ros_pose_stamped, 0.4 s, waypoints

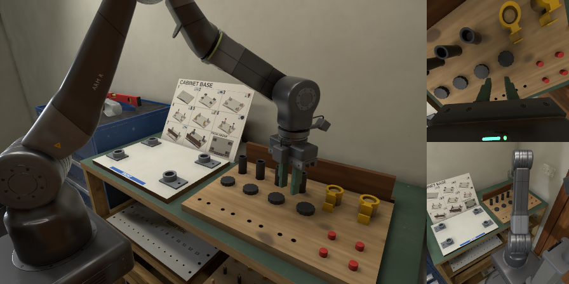R 483 -345 96, 0 0 -100, -35 -94 0, 29. Base. Camera -50 -575 443, 69 61 -37, 65 -76 -4
pose: {position: {x: 0.4835, y: -0.3455, z: 0.0963}, orientation: {x: -0.984, y: 0.180, z: -0.002, w: 0.002}}
gripper: {position: 0.0287}
base: {forward: 0.0000, left: 0.0000, turn_left: 0.000}

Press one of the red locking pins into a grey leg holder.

pose: {position: {x: 0.4542, y: -0.4675, z: 0.0776}, orientation: {x: -1.000, y: -0.024, z: -0.001, w: -0.002}}
base: {forward: -0.0001, left: 0.0002, turn_left: 0.000}
